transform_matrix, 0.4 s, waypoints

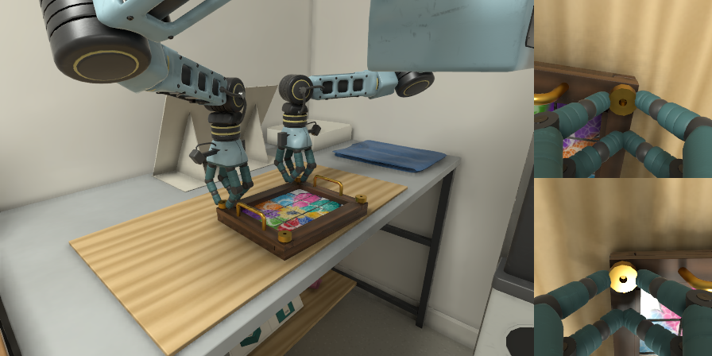R 408 -115 56, 0 0 -100, -100 9 0, 17, tips 18 -16 131, 19 17 131, -19 5 127, -19 -5 127. L 426 87 56, 0 0 -100, 100 7 0, 17, tips 20 16 130, 19 -17 131, -19 -5 127, -19 5 127. Base. Camera -76 490 332, 65 -68 -34, -72 -69 -1
right matrix: -0.090 -0.996 0.000 0.408 -0.996 0.090 0.002 -0.115 -0.002 0.001 -1.000 0.056; gripper: 0.017; thumb: 0.018 -0.016 0.131; index: 0.019 0.017 0.131; middle: -0.019 0.005 0.127; ring: -0.019 -0.005 0.127
left matrix: -0.071 0.998 -0.001 0.426 0.997 0.071 -0.002 0.087 -0.002 -0.001 -1.000 0.056; gripper: 0.017; thumb: 0.020 0.016 0.130; index: 0.019 -0.017 0.131; middle: -0.019 -0.005 0.127; ring: -0.019 0.005 0.127
base: 0.000 0.000 0.000

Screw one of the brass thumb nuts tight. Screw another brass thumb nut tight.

right matrix: -0.148 -0.989 -0.004 0.409 -0.989 0.148 0.000 -0.115 0.000 0.004 -1.000 0.055; gripper: 0.002; thumb: 0.019 0.002 0.123; index: 0.019 -0.010 0.118; middle: -0.019 -0.008 0.119; ring: -0.019 0.008 0.119
left matrix: -0.018 1.000 0.006 0.425 1.000 0.018 0.001 0.086 0.001 0.006 -1.000 0.056; gripper: 0.002; thumb: 0.019 -0.003 0.122; index: 0.021 0.011 0.117; middle: -0.019 0.010 0.118; ring: -0.019 -0.010 0.118
